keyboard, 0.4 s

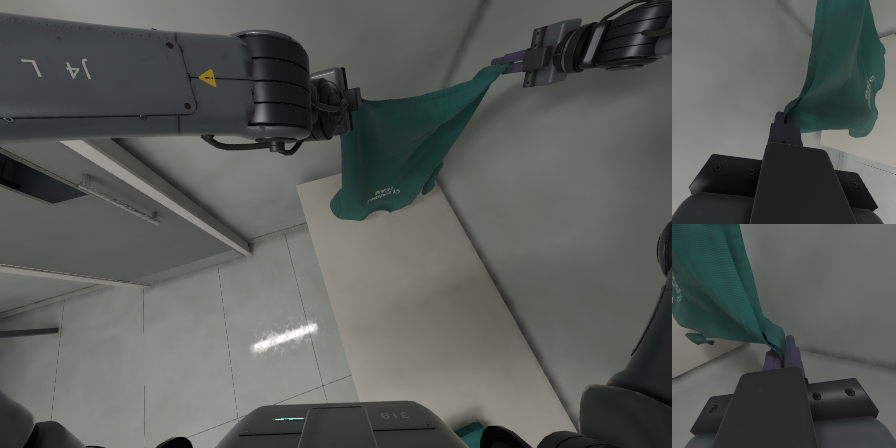R 371 343 519, -38 63 67, -19 -77 62, 7. L 22 333 403, 29 55 78, 19 77 -61, 3. Base. Camera 1085, 0 93 36, 100 0 0

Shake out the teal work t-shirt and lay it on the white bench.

R> a3 f15 w3 x3 L> a2 f15 s1 x2
